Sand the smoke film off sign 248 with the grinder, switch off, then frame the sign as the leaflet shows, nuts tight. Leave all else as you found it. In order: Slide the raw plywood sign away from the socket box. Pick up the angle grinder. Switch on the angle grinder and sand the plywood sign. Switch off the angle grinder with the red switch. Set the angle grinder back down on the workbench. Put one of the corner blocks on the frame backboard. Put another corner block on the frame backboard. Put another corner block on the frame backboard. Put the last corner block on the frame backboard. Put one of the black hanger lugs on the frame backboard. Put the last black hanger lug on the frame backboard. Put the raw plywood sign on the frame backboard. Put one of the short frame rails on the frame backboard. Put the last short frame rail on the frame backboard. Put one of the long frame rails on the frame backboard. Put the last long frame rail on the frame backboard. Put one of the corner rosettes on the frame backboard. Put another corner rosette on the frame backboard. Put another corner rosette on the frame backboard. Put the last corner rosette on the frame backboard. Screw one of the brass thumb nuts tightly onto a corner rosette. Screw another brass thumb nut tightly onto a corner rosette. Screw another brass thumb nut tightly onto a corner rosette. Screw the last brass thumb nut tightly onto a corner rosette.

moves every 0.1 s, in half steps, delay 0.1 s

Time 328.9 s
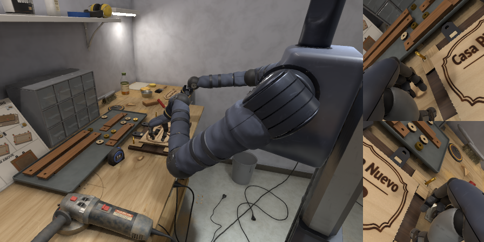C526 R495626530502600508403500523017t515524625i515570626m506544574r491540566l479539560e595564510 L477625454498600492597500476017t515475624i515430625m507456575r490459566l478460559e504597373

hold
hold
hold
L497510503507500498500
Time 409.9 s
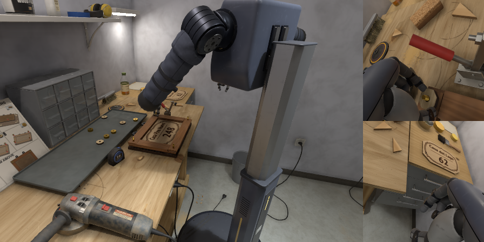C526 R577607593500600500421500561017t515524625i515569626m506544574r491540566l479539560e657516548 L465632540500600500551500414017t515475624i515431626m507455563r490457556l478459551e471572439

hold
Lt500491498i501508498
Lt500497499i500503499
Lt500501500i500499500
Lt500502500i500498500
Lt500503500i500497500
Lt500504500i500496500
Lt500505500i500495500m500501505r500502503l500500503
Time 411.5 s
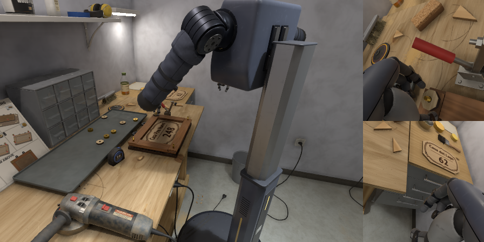C526 R577607593500600500421500561017t515524625i515569626m506544574r491540566l479539560e657516548 L465630540500600500551500414026t515482624i514424626m506457574r490459564l478461558e471572438

L500444500e481486500
L502446501e480484502
L500434500
L500418500500500500500
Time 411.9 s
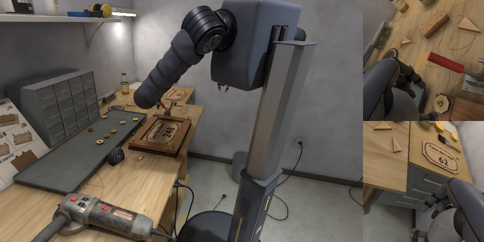C526 R577607593500600500421500561017t515524625i515569626m506544574r491540566l479539560e657516548 L465618540500600500551500414027t515482624i514424626m506457574r490459566l478461559e467569438

L500428500
L500450500
L500474500
L500492500
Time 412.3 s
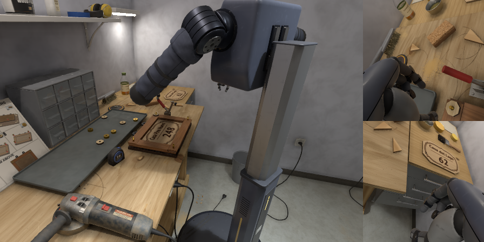C526 R577607593500600500421500561017t515524625i515569626m506544574r491540566l479539560e657516548 L465603540500600500551501414027t515482624i515424626m506457574r490459566l478461559e463566439

hold
hold
B500500499
B500500490
B500500473
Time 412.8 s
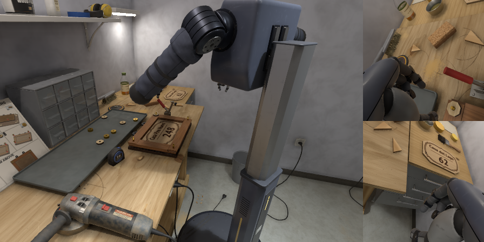C526 R577607593500600500421500561017t515524625i515569626m506544574r491540566l479539560e657516547 L465602540500600500551500414027t515482624i514424626m506457574r490459566l478461559e463565440

R504500501500502500500 B500500455
R506500500 L506500502 B500500444
B500500440
R503500499499500502500 B500500444
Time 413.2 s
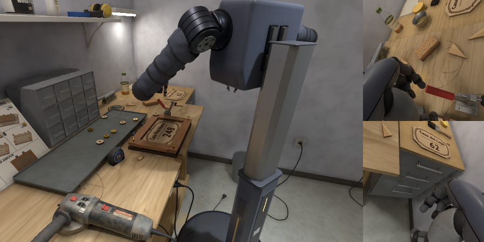C526 R596607591501600500429500571017t515524625i515569626m506544574r491540566l479539560e670516536 L478602552500600500541500409027t515482624i514424626m506457574r490459566l478461559e464565452

B500500454
R496498499 B500500469
L494500498 B500500487
R493498502 L494500498
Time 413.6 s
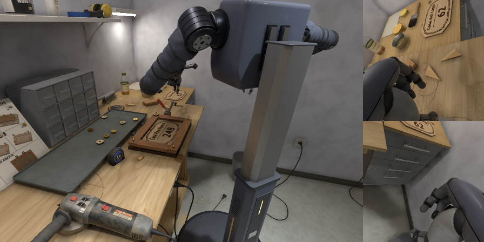C526 R618607585500600500440500580017t515524625i515569626m506544574r491540566l479539560e683516521 L496602564500600500527500404027t515482624i515424626m506457574r490459566l478461559e468566468

hold
hold
hold
hold
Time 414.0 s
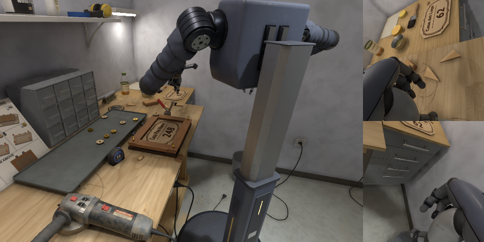C526 R618607586500600500440500580017t515524625i515569626m506544574r491540566l479539560e683516521 L496602564500600500527500404027t515482624i514424626m506457574r490459566l478461559e468565468

hold
Le518518496
Le541534491
L502500501e550538490
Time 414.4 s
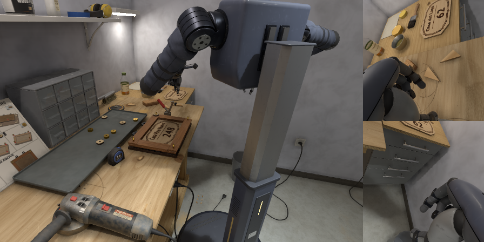C526 R618607586500600500440500580017t515524625i515569626m506544574r491540566l479539560e683516521 L496601564500600500527500404027t515482624i514424626m506457574r490459566l478461559e469567467

Le554534491
Le556532492
L496500494i501500500e542524489
L480500478e502512477
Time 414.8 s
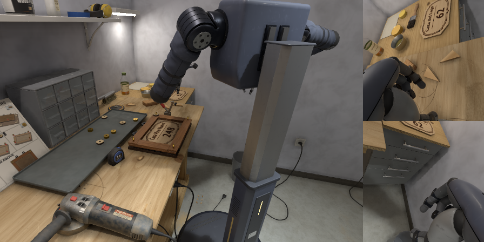C526 R618606586500600500440500580017t515524625i515569626m506544574r491540566l479539560e683516521 L496601564500600500527500404027t515482624i515424626m506457574r490459566l478461559e481575465

L461498459e472506460
L441496439e457506440
L431496425500498500500e452506426
L429496420
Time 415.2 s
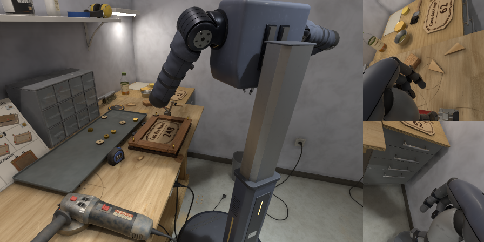C526 R618607586500600500440500580017t515524625i515569626m506544574r491540566l479539560e683516521 L488601556500600500527500404027t515482624i515424626m506457574r490459566l478461559e477577457

L429496420
L428496422
L428496422498498499500
L428496422
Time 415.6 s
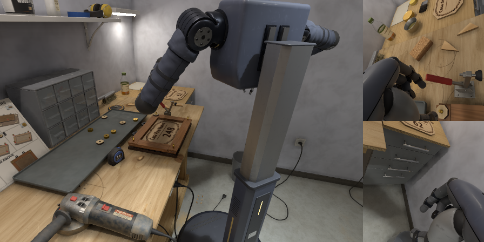C526 R618607586500600500440500580017t515524625i515569626m506544574r491540566l479539560e683516521 L472600538500600501528501404027t515482624i515424626m506457574r490459566l478461559e467576438

L426498421
L426498421500498500500
L428500422
L428502422
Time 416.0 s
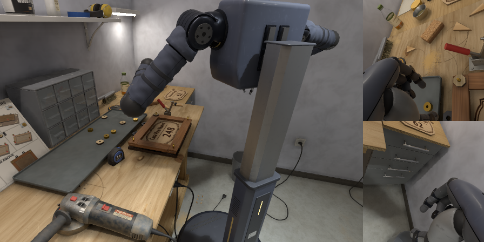C526 R618607586500600500440500580017t515524625i515569626m506544574r491540566l479539560e683516521 L455600520500600500529500404027t515482624i515424626m506457574r490459566l478461559e458570418

L428504422
L428506422500498500500
L428508422
L428508422
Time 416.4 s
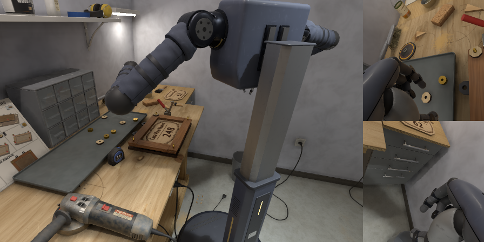C526 R618607586500600500440500580017t515524625i515569626m506544574r491540566l479539560e683516521 L439600502500600501530501405027t515482624i515424626m506457574r490459566l478461559e453558399

L428510422498498499500
L428510422
L428510422e513472456
L428510422e517482464
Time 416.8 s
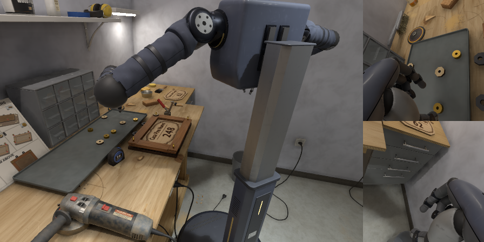C526 R618607586500600500440500580017t515524625i515569626m506544574r491540566l479539560e683516521 L423602485500600500531500405027t515482624i515424626m506457574r490459566l478461559e453546386

L431514425500498500500e514486471
L437522431
L450538444
L469568468
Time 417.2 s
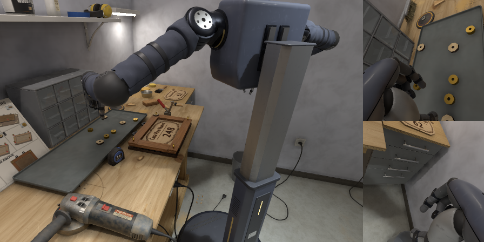C526 R618607586500600500440500580017t515524625i515569626m506544574r491540566l479539560e683516521 L408606468500600501532501405027t515482624i515424626m506457574r490459566l478461559e456543379

L487586489
L498576499
L500552500
L503524499
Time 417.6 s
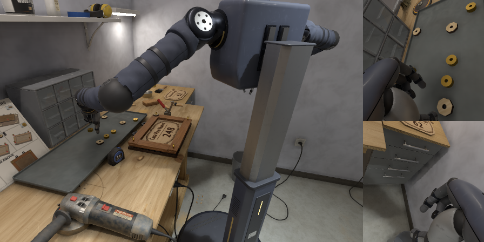C526 R618607586500600500440500580017t515524625i515569626m506544574r491540566l479539560e683516521 L404622464501600500532500405027t515482624i515424626m506457574r490459566l478461559e457550383

L503506499
hold
hold
L498514499499498502500
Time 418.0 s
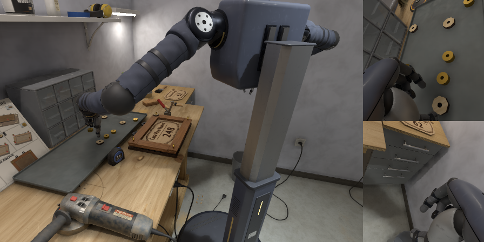C526 R618606586500600500440500580017t515524625i515569626m506544574r491540566l479539560e683516521 L404625464500600500532500405027t515482624i515424626m506457574r490459566l478461559e458551384

L496532499
L498544499
L499550497
L499542497
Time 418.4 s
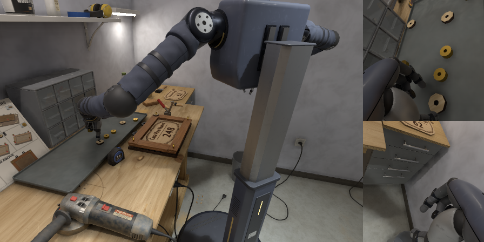C526 R618607586500600500440500580017t515524625i515569626m506544574r491540566l479539560e683516521 L403631464499600500532500405027t515482624i515424626m506457574r490459566l478461559e459555386

L499526497
L500512500
hold
Li499499500
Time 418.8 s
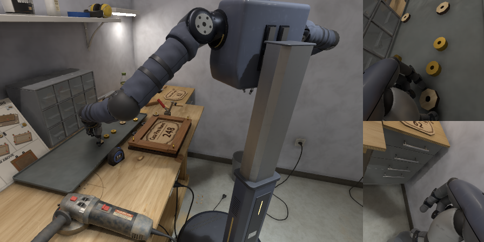C526 R618607586500600500440500580017t515524625i515569626m506544574r491540566l479539560e683516521 L403638463499600500532500405026t515482624i516424625m506457574r490459566l478461559e460558388

hold
Lt500496500i499504500
Lt500488500i500512500
Li500512500
Lt500499500i501503500
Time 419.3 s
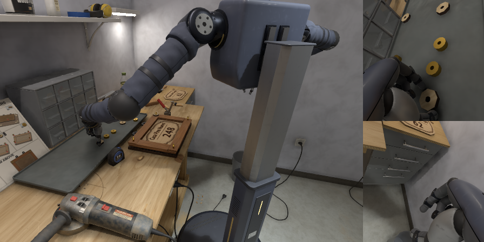C526 R618607586500600500440500580017t515524625i515569626m506544574r491540566l479539560e683516521 L403638464499600500532500405021t515478624i515427626m506457574r490459566l478461559e460558388

L501502498t500496499i501506498m500500499r500500499
Lt501491498i502510497m500500497r500500497l501500497
Lt501489497i501511497
Lt501487497i501511497m500500497r500500497
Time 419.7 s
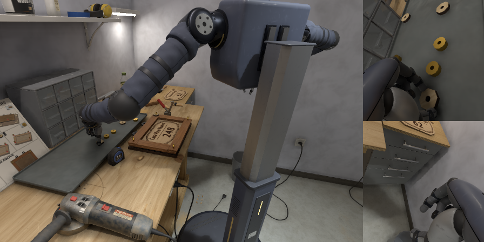C526 R618607586500600500440500580017t515524625i515569626m506544574r491540566l479539560e683516521 L403638463499600500532500405017t515476624i515431625m506457573r490459565l479461559e460558388

Lm500500497r500500497l501500498
Li501511498m500500497l500500498
Lm500500497r500500497l500500498
Lm500500497r500500497l500500498
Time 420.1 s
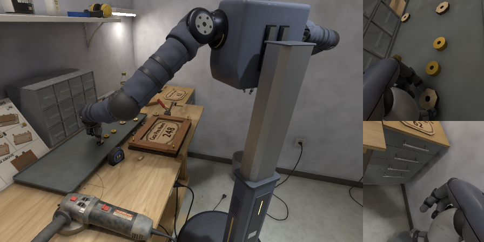C526 R618607586500600500440500580017t515524625i515569626m506544574r491540566l479539560e683516521 L403638463499600500532500405016t515475624i515431625m506456569r490460561l479460555e460558388

L500496500
L500490500m500500497r500499497l500499498
L498484499
L500478500
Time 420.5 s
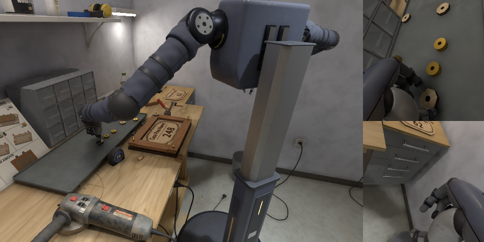C526 R618607586500600500440500580017t515524625i515569626m506544574r491540566l479539560e683516521 L403637463499600500533500405016t515475624i515431625m506456566r490460558l479460553e460558388

L502464501m500499498r499499499l500499499
L504450499
L518440502500506500500
L537440502500516500500r500498499
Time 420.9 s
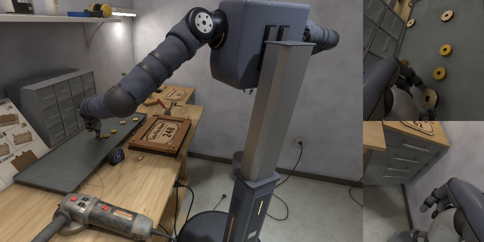C526 R618607586500600500440500580017t515524625i515569626m506544574r491540566l479539560e683516521 L404629463499600500533500405016t515475624i515431625m506456563r490458557l478459552e459553384

L563458503501526498500
L583480504501534498500
L590490502498538499500
L590492502500538500500
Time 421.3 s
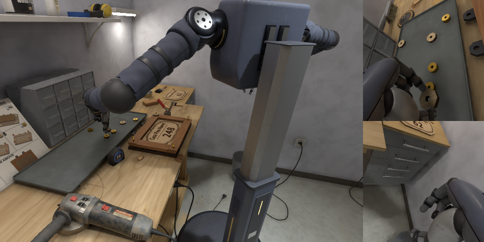C526 R618607586500600500440500580017t515524625i515569626m506544574r491540566l479539560e683516521 L417619464499600500515500401017t515475624i515431625m506455563r490457556l478459551e460547377

L590498504501538498500
L588500503501536498500e503488491
L571502502499530497500
L550502503499520497500
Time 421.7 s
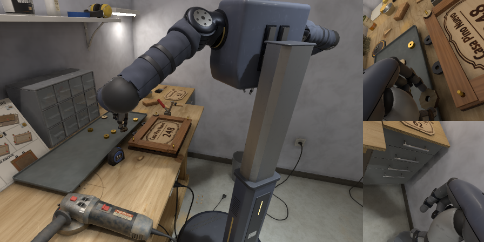C526 R618606586500600500440500580017t515524625i515569626m506544574r491540566l479539560e683516521 L437618465499600500486500401017t515475624i515431625m506455563r490457556l478459551e463545374

L525500502501510498500
L506500500
hold
L500500500500500500500
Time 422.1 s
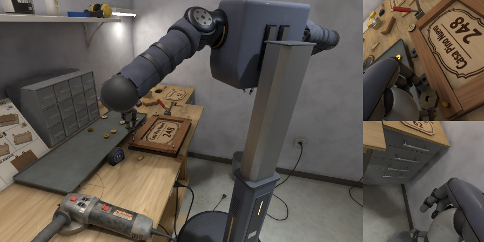C526 R618607586500600500440500580017t515524625i515569626m506544574r491540566l479539560e683516521 L443619465500600500476500403017t515475624i515431625m506455563r490457556l478459551e463544373

hold
L501500498
L505502493
L510506491500502500500
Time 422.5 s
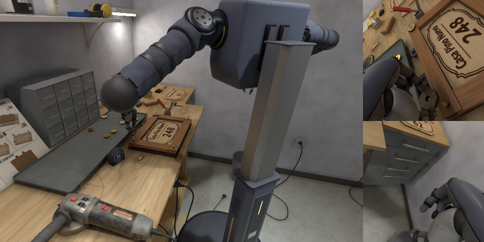C526 R618607586500600500440500580017t515524625i515569626m506544574r491540566l479539560e683516521 L444619465500600500476500403017t515475624i515431625m506455563r490457556l478459551e463544373

L507512492
L503516497
L500516500
L500518500
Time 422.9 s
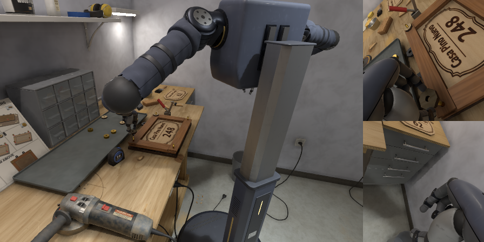C526 R618606586500600500440500580017t515524625i515569626m506544574r491540566l479539560e683516521 L445621463500600500475500403017t515475624i515431625m506455563r490457556l478459551e464545372

L500518500
L500516500
L500516500
L500518500
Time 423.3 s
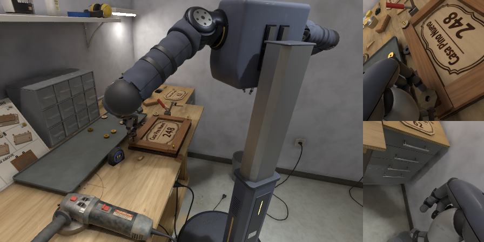C526 R618607586500600500440500580017t515524625i515569626m506544574r491540566l479539560e683516521 L445625463500600500475500403017t515475624i515431625m506455563r490457556l478459551e464547373

L500526500
L500530500
L500526500
L498518499
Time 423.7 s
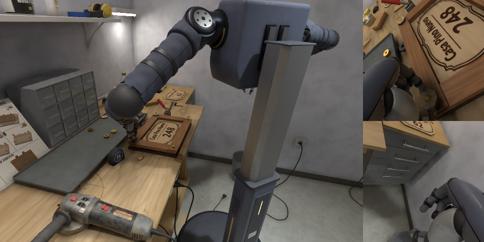C526 R618607586500600500440500580017t515524625i515569626m506544574r491540566l479539560e683516521 L445631463500600500475500403017t515475624i515431625m506455563r490457556l478459551e465550375

L500510500
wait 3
Lt501494499i501506499
Lt500499500i500499500
Lt500501500i500498500
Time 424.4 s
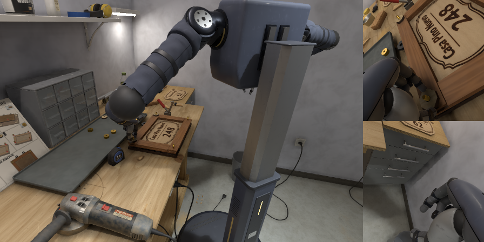C526 R618607586500600500440500580017t515524625i515569626m506544574r491540566l479539560e683516521 L445633463500600500475500403017t515476624i515431625m506455563r490457556l478459551e466551376

Lt500502500i500497500
Lt500504500i500496500
Lt500506500i500492500m500501503r500501502l500501502
Li500491500m500501506r500502505l500501504
Lt500503500i500492500r500501504l500501503
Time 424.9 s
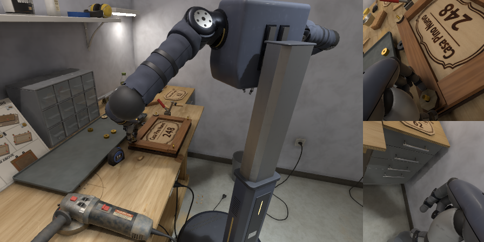C526 R618607586500600500440500580017t515524625i515569626m506544574r491540566l479539560e683516521 L445633463500600500475500403024t515481624i515427625m506456564r490457557l478459552e466551376

Li500494500m500500506r500502506l501501505
Lm500500506r500501505
L500494500l501501504
L500484500i500499501r500500502l500500502
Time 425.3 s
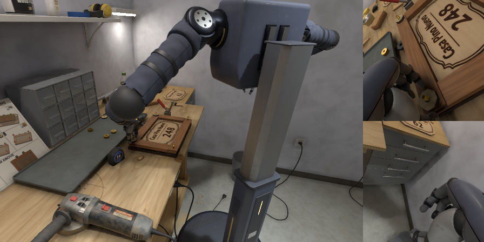C526 R618607586500600500440500580017t515524625i515569626m506544574r491540566l479539560e683516521 L445632463500600500475500403030t515483624i515420625m506457573r490459564l479461558e466551376

L500466500i500502501r500500502
L500450500i500504500
L495452509t500499500
L487470525
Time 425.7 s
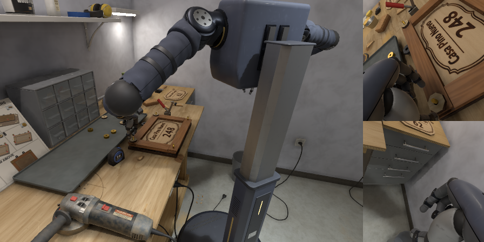C526 R618606586500600500440500580017t515524625i515569626m506544574r491540566l479539560e683516521 L445624464499600500475500403028t515483624i515423626m506457574r490459566l478461559e464547374

L475486548
L462492572
L458494585
L457494587500498500500
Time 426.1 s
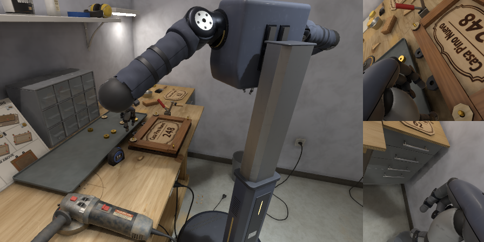C526 R618606586500600500440500580017t515524625i515569626m506544574r491540566l479539560e683516521 L438621476500600500475500403027t515483624i515424625m506457574r490459566l478461559e458548381

L458496585
L458498585
L458500585
L457502587
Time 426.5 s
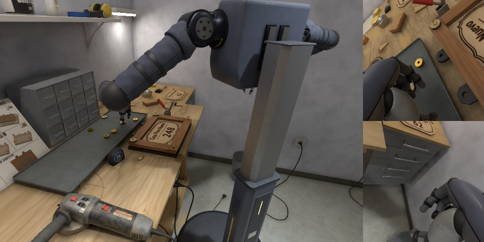C526 R618606586500600500440500580017t515524625i515569626m506544574r491540566l479539560e683516521 L429621495500600499476499403027t515483624i515424625m506457574r490459566l478461559e451555399

L457504587
L457504587
L465510568
L479520541
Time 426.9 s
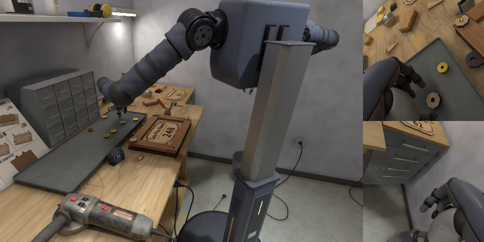C526 R618607586500600500440500580017t515524625i515569626m506544574r491540566l479539560e683516521 L420622514501600500476500403027t515483624i515424625m506457574r490459566l478461559e449561422

L492520516
L497508503
hold
hold
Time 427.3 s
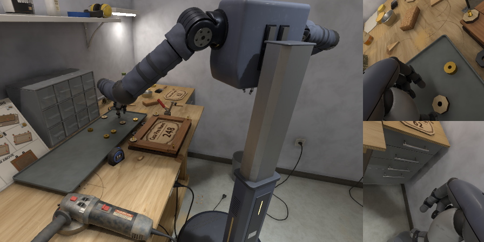C526 R618607586500600500440500580017t515524625i515569626m506544574r491540566l479539560e683516521 L418625518500600500476500403027t515483624i515424625m506457574r490459566l478461559e450562430

L500500500
L500508500
L500524500500498500500
L500538500
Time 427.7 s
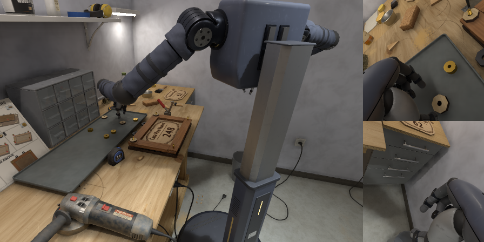C526 R618607586500600500440500580017t515524625i515569626m506544574r491540566l479539560e683516521 L418627518500600500476500403027t515483624i515424625m506457574r490459566l478461559e450563430

L499548502500498500500
L499546502
L500534500
L500518500
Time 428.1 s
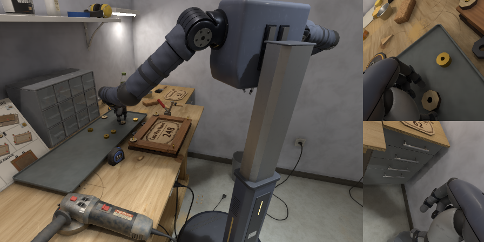C526 R618607586500600500440500580017t515524625i515569626m506544574r491540566l479539560e683516521 L418636518500600500477500403027t515483624i515424625m506457574r490459566l478461559e453565434

L500506500
hold
hold
hold
Lt500492500i500508500
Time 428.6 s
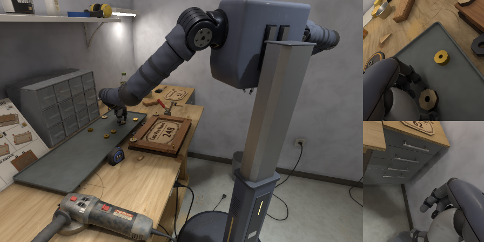C526 R618607586500600500440500580017t515524625i515569626m506544574r491540566l479539560e683516521 L418638518500600500477500403027t515483624i515424625m506457574r490459566l478461559e454566435

Lt500488500i500512500
Lt500489500
Lt500498499i501503499
Lt501495498i502506498m500500499r500500498l501500499
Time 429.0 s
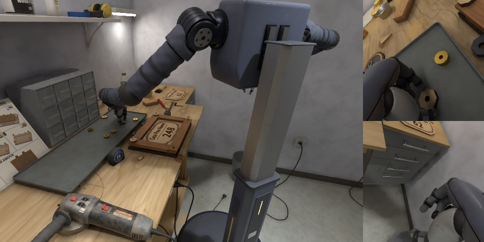C526 R618607586500600500440500580017t515524625i515569626m506544574r491540566l479539560e683516521 L418637518500600500477500403017t515475625i514430626m506457574r490459566l478461559e454566435

Lt501490497i502511497m500500497r500500497l501500497
hold
L501500498t501490498m500500497r500500497
L501494498t501490498m500500497r500500497l501500498
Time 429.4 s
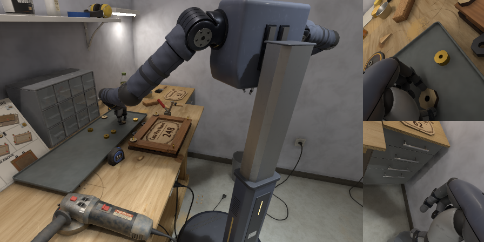C526 R618607586500600500440500580017t515524625i515569626m506544574r491540566l479539560e683516521 L418638518500600500477500403016t515475624i515431625m506457571r490460563l479461557e454566435

L500488500m500500497l501500498
L499480502m500500497r500500497l500500498
L500470500t501489498m500500497l500500498
L500458500
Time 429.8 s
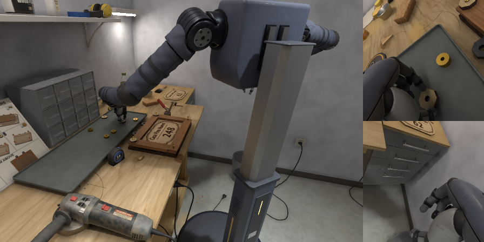C526 R618607586500600500440500580017t515524625i515569626m506544574r491540566l479539560e683516521 L418633518500600500477500403016t515475624i515431625m507456567r490460560l479460554e452565433

L506448494m500500497r500499497l500499498
L521442482500506500500
L542452464500514500500
L563470448500518500500m500499498r500499499l500499499
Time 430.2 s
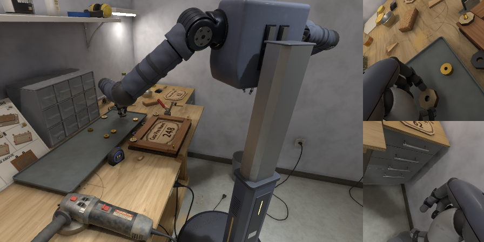C526 R618607586500600500440500580017t515524625i515569626m506544574r491540566l479539560e683516521 L421623515499600500474500403016t515475624i515431625m507456564r490459557l479460552e450563427

L577484438501522498500
L580488435501524498500
L578490436499524497500m500499500r499499499
L578492436499524497500
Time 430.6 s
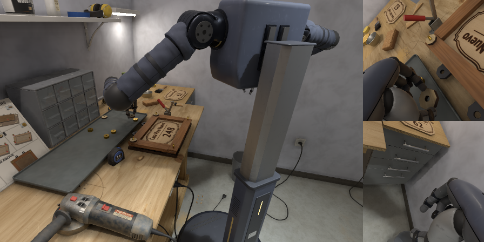C526 R618606586500600500440500580017t515524625i515569626m506544574r491540566l479539560e683516521 L438619502499600500458500409016t515475624i515431625m507455562r490458557l478459551e450559409

L578492436501522498500
L578494436501522498500
L578496436498524499500
L578498436498524499500
